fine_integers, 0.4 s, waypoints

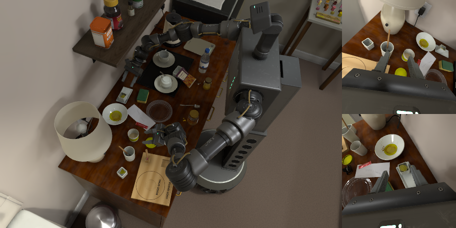R 727 -96 148, 31 67 -68, 91 -42 0, 60. L 513 294 213, 76 0 -64, 5 -100 7, 50. Base. Camera 342 865 1458, 4 -51 -86, -98 -18 6
72687,-9618,14753,-21385,-13759,-9333,6022,51260,29371,21303,28123,1186,13072,4956,0,0,0

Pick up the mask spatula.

72687,-9633,14753,-21385,-13762,-9336,6022,46063,33029,20390,28083,302,13589,4956,-17,0,2
